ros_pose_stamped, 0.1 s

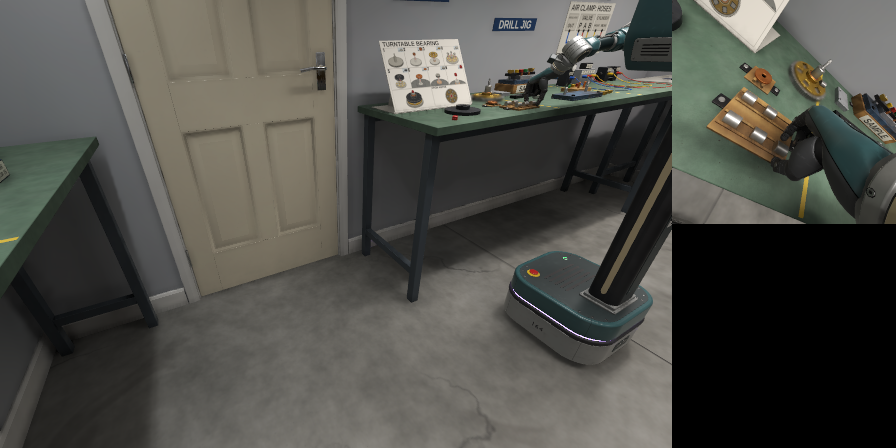R 448 -72 873, 1 0 -100, 100 -1 1, 18, tips 15 24 125, 15 69 126, 6 44 75, -10 40 66, -22 39 60. Base. Camera -437 1315 1100, 78 -38 -50, -45 -89 -2
pose: {position: {x: 0.4476, y: -0.0723, z: 0.8731}, orientation: {x: 0.712, y: 0.703, z: 0.002, w: 0.002}}
gripper: {position: 0.0176}
thumb: {thumb_x: 0.0147, thumb_y: 0.0240, thumb_z: 0.1246}
index: {index_x: 0.0150, index_y: 0.0695, index_z: 0.1258}
middle: {middle_x: 0.0063, middle_y: 0.0436, middle_z: 0.0746}
ring: {ring_x: -0.0097, ring_y: 0.0402, ring_z: 0.0659}
little: {little_x: -0.0216, little_y: 0.0389, little_z: 0.0597}
base: {forward: 0.0000, left: 0.0000, turn_left: 0.000}

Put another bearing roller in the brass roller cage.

pose: {position: {x: 0.4458, y: -0.0717, z: 0.8756}, orientation: {x: 0.711, y: 0.703, z: 0.000, w: 0.001}}
gripper: {position: 0.0135}
thumb: {thumb_x: 0.0148, thumb_y: 0.0280, thumb_z: 0.1246}
index: {index_x: 0.0150, index_y: 0.0655, index_z: 0.1258}
middle: {middle_x: 0.0062, middle_y: 0.0436, middle_z: 0.0747}
ring: {ring_x: -0.0097, ring_y: 0.0404, ring_z: 0.0654}
little: {little_x: -0.0213, little_y: 0.0390, little_z: 0.0596}
